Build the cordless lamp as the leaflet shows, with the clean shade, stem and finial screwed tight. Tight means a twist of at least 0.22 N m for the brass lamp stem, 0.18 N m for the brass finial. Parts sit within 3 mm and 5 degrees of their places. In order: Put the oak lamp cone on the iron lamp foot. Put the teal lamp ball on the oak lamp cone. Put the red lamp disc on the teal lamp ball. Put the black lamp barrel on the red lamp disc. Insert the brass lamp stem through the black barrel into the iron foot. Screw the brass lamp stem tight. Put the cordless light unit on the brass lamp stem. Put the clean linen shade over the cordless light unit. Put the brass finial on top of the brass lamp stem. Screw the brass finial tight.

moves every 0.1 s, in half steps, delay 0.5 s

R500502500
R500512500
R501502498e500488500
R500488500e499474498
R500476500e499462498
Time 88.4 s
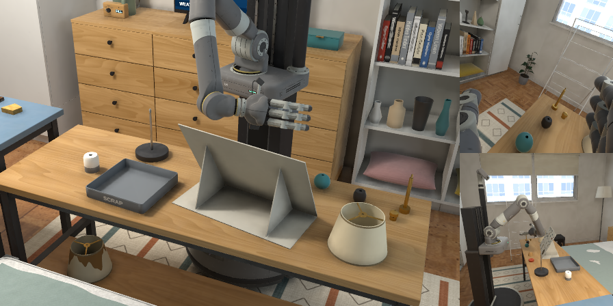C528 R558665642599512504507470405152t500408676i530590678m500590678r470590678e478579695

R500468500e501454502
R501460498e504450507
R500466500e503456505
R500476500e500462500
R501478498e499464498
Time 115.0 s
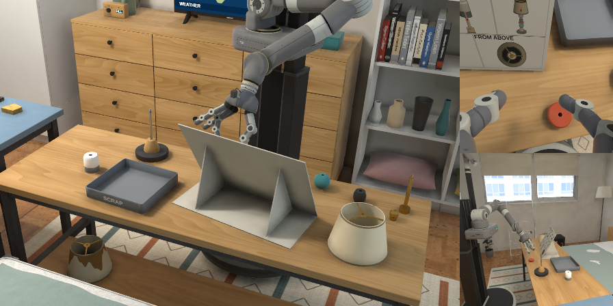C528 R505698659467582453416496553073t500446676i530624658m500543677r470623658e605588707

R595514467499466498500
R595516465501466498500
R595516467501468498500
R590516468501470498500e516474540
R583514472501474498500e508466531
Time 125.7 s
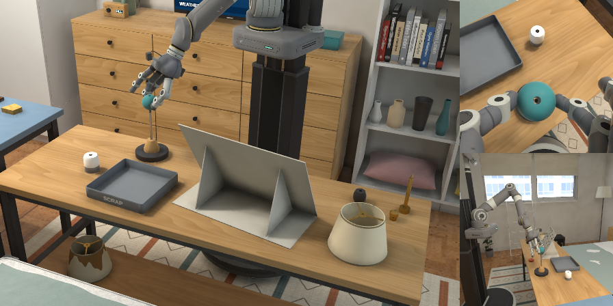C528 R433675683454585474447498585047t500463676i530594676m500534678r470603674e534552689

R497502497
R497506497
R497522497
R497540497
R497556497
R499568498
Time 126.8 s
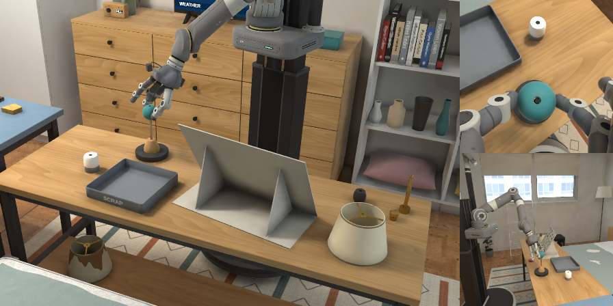C528 R433686683454585474447498585047t500464676i530594676m500534678r470603674e533562683

R499528498
R499516498
hold
hold
hold
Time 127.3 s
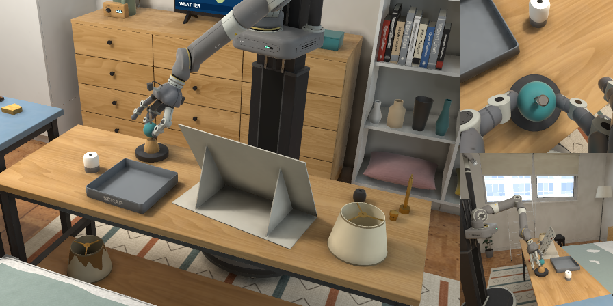C528 R433703683454585474447498585047t500464676i530594676m500534678r470603674e533580676

hold
hold
R499506498
hold
R499504498500500500500
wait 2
R499506498t500510498m500484497r500503498
Rt500501500m500499500r500501500
Rt500498500m500501500
R499506498t500497500m500502500
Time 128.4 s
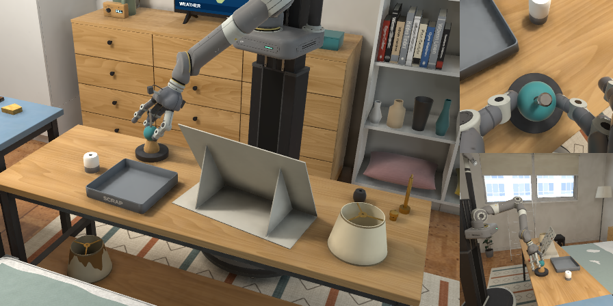C528 R433705683454585473447498585047t500464676i530594676m500534678r470603674e533584675

Rt500496500m500503500r500500501
Rt500493500i500509496m500506500r500506496
Ri500519490m500506500r500511492
Ri500517490m500504500r500512491
Rt500498500i500516489r500519486
Ri500512491
R505496504500498500500t500494500i500511492m500506500
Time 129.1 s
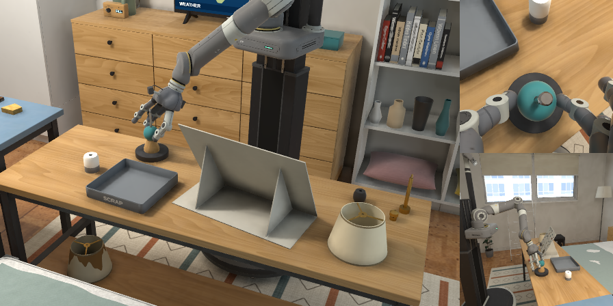C528 R433705683454585474447498585053t500461676i530594676m500537678r470604673e533584675

R517482513500494500500i500506496r500507493
R539480530501486498500i500503498
R566492546501478498500i500501499r500505496
R583506553502472499500r500503497
R590514549502468499500
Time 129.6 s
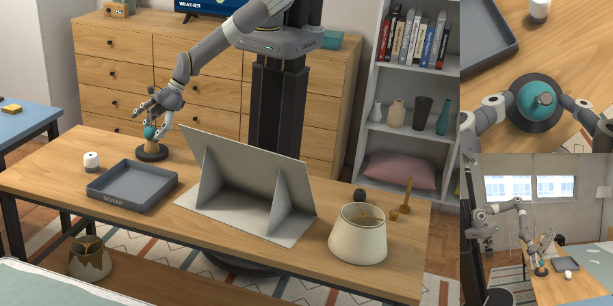C528 R433705683454585473447498585064t500455676i530618662m500543678r470618663e533584675

R596518534501466496500i500502498r500504496
R601522512501464496500r500505496
R598526486503462497500
R592528464502462499500r500504496
R579528448501466498500
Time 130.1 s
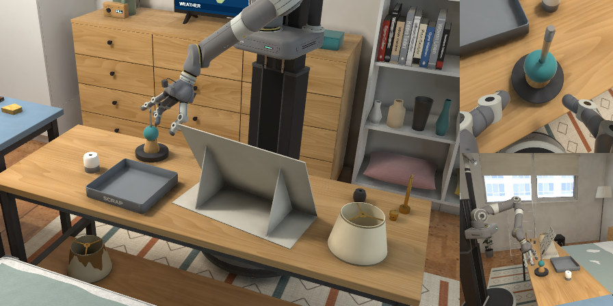C528 R447702693459585467435497576075t500450676i530623658m500548678r470621660e541584675

R565524440501470496500r500501499
R553522438503474497500
R541520443502480499500
R531518449501484498500
R525516457501486498500
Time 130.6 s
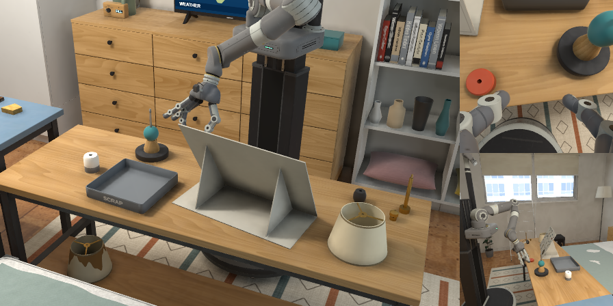C528 R474707694473586458413497549075t500450676i530622659m500548678r470624658e557590676

R518516466501490498500
R513514477500494500500
R506510485
R502506492
hold
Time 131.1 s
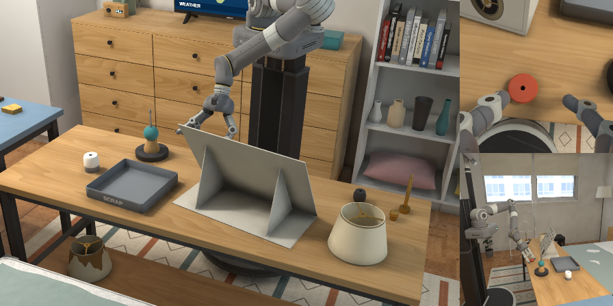C528 R489712678484587454404497528075t500450676i530622659m500548678r470625656e567589680

hold
R498526499i500502498m500499500
R498546499t500505499i500501499m500492499r500498502
R499548498t500502500i500502498m500498500r500499500
R501538498t500508499i500501499m500490499r500497503
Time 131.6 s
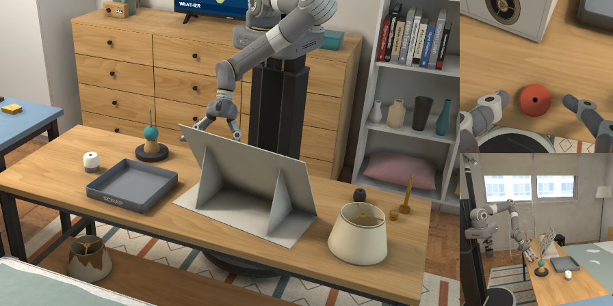C528 R492714673486587453403497523075t500450676i530622659m500548678r470625657e569590680

R500522500t500500501i500504496m500502500r500501499
Rt500499500
hold
Ri500503497r500503497
Rt500504500m500496500r500503497
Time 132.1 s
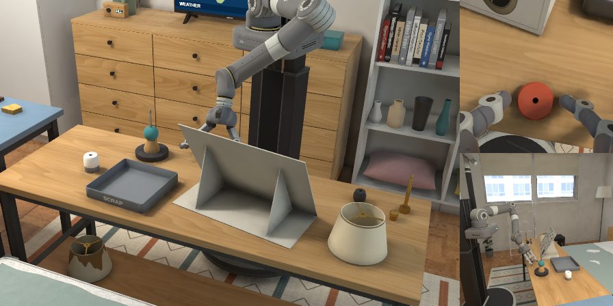C528 R492722673486587453403497523069t500452676i530621660m500544678r470623658e568597679

Rt500512500m500488500
Rt500512500i500504496
Rt500511500m500490500
Rt500504499i500504497m500493499r500503498
Rt500510497i500500499m500481495r500499501
Rt500517495i500496503m500471491r500495504
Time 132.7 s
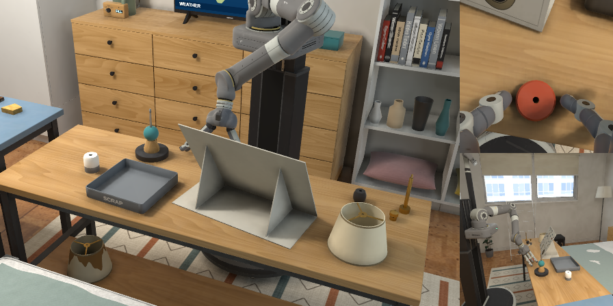C528 R492724673486587453403497523069t500453676i530621661m500545678r470622660e568599679

Rt500518495i500492506m500471491r500492506
Rt500520495i500492506m500470491r500492506
Ri500492506r500492506
Ri500492505r500492505
Ri500492505r500492505
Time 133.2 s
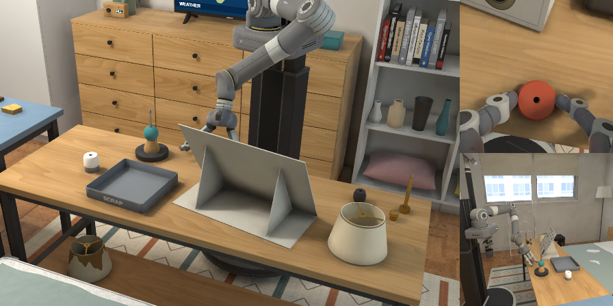C528 R492724673486587453403497523051t500462676i530621660m500536678r470622659e568599679

Ri500492505r500493504
R501502498i500492505m500470490r500492504
R501486498
R499466498501502498500i500496502r500493503
R492444500501512498500r500494503
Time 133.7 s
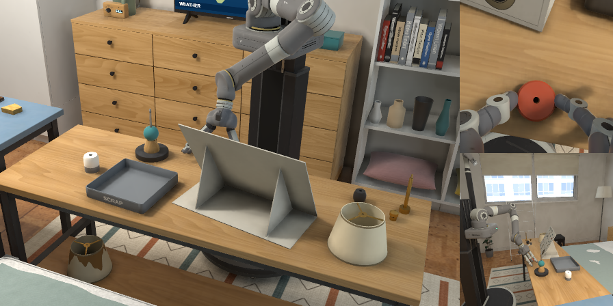C528 R492724673486587453403497523049t500462675i530610669m500535678r470610669e568599679

R482426503500520500500
R469416506500528500500i500498500
R455414510500532500500
R442420513502534501500i500497501
R434428514502534499500
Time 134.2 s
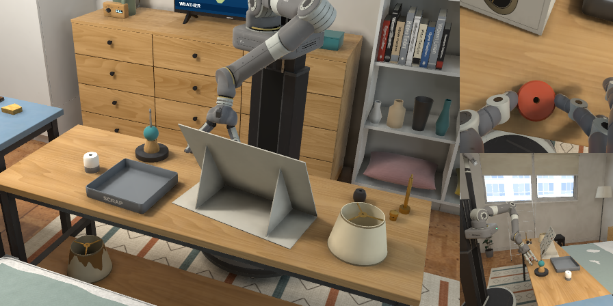C528 R492719673486587453403498524049t500462675i530599675m500535678r470599674e568595680

R429436515501532498500
R431446516500528500500
R435456515502522501500
R442464513502516501500
R438468513
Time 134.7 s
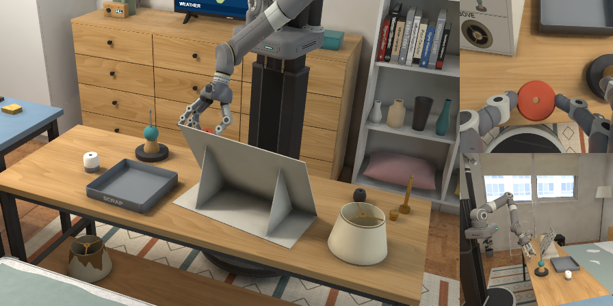C528 R482696676474587458413497548049t500462675i530596675m500535678r470595676e565569686

R434468514
R438472513
R445476511
R452480509
R460486507
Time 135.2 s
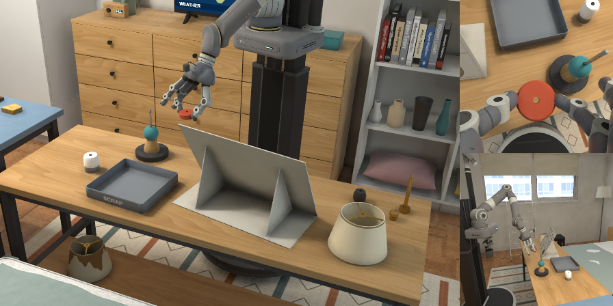C528 R465682681466588466427498568049t500463675i530595676m500535678r470595676e552552691

R470492504
R479494502499502502500
R487498501
hold
hold
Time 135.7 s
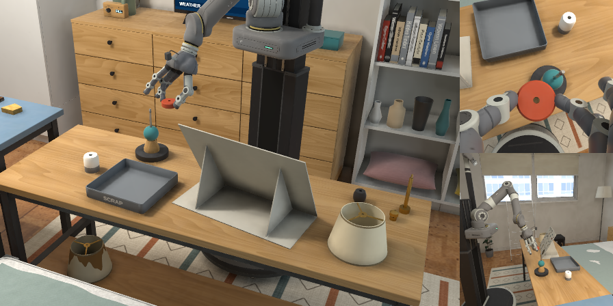C528 R449674686466588466427498568049t500463675i530595676m500535678r470595676e539546693

hold
hold
hold
R497500497
hold
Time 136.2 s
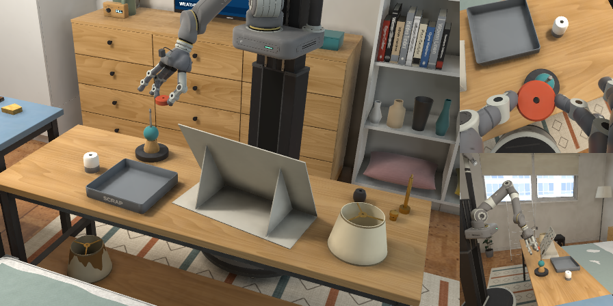C528 R445672687465587466427498569049t500463675i530595676m500535678r470595676e536546693

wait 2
R485504496
R473506492
R465506490
R462506487
R464508488
R469508491
